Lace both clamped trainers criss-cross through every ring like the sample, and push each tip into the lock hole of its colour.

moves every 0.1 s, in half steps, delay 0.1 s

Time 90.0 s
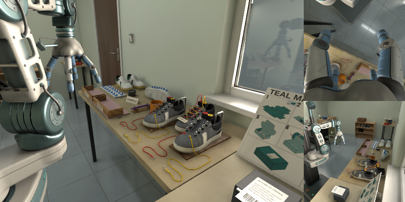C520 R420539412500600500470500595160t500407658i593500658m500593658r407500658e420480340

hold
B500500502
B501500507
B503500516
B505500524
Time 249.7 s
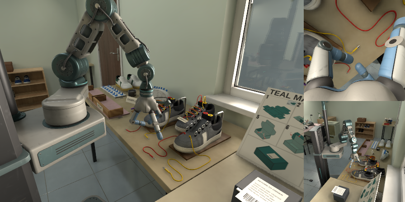C520 R490599427499600500411500454013t500484627i624500638m500516627r376500638e450474430

hold
Ri502500498r498500498
hold
hold
Ri502500498r498500498
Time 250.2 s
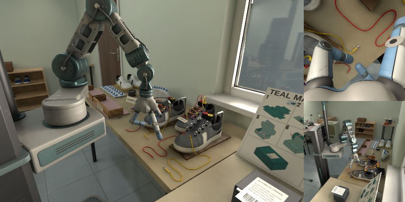C520 R490599427500600500411500454013t500484627i626500637m500516627r375500637e450474430

hold
hold
Ri502500498r498500498
hold
hold
Ri502500498r498500498
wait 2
R500516500i502500498r498500498
R500536500
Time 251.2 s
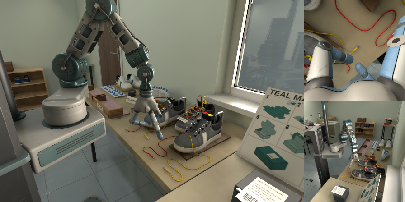C520 R490599427500600500411500454013t500484627i629500633m500516627r371500633e450474430

R500556500499498498500
R500566500r499500499
R500558500r499500499e537542498
R500542500500500500500e524532498
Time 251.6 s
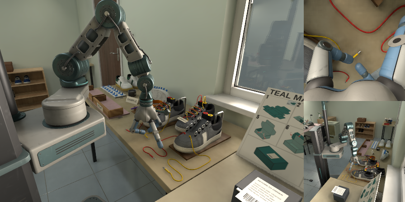C520 R490611427500600500412500453013t500484627i630500631m500516627r370500632e458480429

R500526500e514520498
R500516500
R500510500
Ri499500501
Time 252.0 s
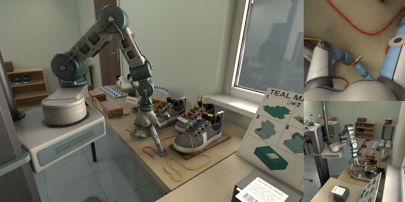C520 R490616427500600500412500453013t500484627i632500630m500516627r368500629e461484429

hold
hold
Rm500501501
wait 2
Rt500504501i492500509m500496501r508500509
hold
Rt500504501m500496501
R498510501t500505500m500495500
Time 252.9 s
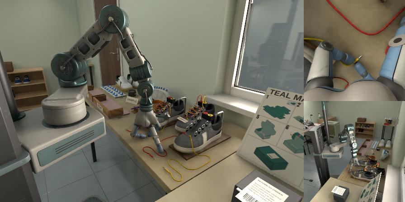C520 R490615427500600500412500453007t500487627i631500630m500513627r368500630e461484429

Rt500505500m500495500
Rt500505500m500495500
Rt500500499m500499499
Rt500500498m500498497
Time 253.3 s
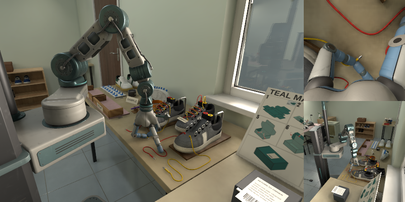C520 R490615427500600500412500453000t500492628i631500631m500508628r368500630e461484429

R498508501t500502498m500496497
R498502501
R498490501
R500470500t500503498m500496497
R501450502500494500500i493500507m500495496r507500507
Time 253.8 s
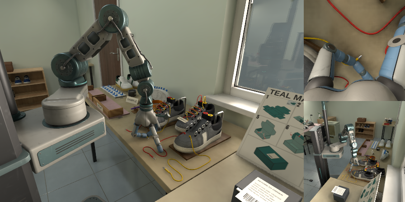C520 R490614427500600500412500453000t500492628i629500633m500508628r371500633e460483429

R503434503500482500500t500504497i493500507m500495495r507500507
R506432510498460501500i493500506m500494495r507500506
R511438517498432501500t500504496i492500506m500494494r508500506
R515444521501410502500i494500505m500493494r506500505
